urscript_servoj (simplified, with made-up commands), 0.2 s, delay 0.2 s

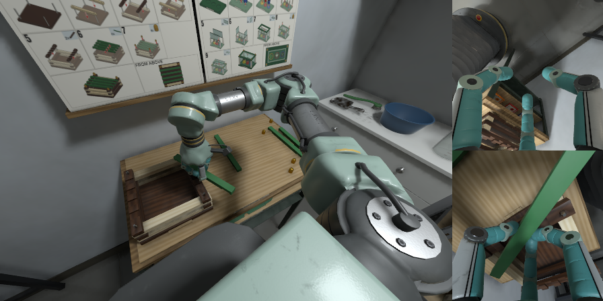R joints 90 40 -89 124 -127 112 117, 408 -158 272, 1 -2 -100, -35 94 -2, 14, tips 0 -22 145, 6 10 141, -6 10 141. L joints 122 88 -115 134 133 -115 -23, 301 403 297, 0 0 -100, 29 96 0, 49, tips 0 33 147, 28 -17 146, -28 -16 147. Torso joints 428. Base. Head -34 46. Camera 92 -44 714, 57 -40 -72, -57 -82 0
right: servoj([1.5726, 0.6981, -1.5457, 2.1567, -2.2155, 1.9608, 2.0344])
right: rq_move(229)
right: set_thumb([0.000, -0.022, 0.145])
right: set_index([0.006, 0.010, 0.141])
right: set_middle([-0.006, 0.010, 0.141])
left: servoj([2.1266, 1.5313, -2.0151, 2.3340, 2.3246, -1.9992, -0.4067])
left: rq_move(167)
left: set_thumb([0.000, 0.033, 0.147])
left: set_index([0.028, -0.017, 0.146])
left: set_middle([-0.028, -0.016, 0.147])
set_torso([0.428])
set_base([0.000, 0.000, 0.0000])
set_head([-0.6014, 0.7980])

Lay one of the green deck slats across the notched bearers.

right: servoj([1.6219, 0.5127, -1.6096, 2.1436, -2.1858, 1.8851, 1.6557])
right: rq_move(255)
right: set_thumb([0.000, 0.000, 0.135])
right: set_index([-0.007, -0.003, 0.130])
right: set_middle([0.007, -0.004, 0.130])
left: servoj([2.1272, 1.5321, -2.0147, 2.3349, 2.3252, -1.9996, -0.4064])
left: set_index([0.028, -0.017, 0.147])
left: set_middle([-0.028, -0.017, 0.147])
set_head([-0.6001, 0.7971])
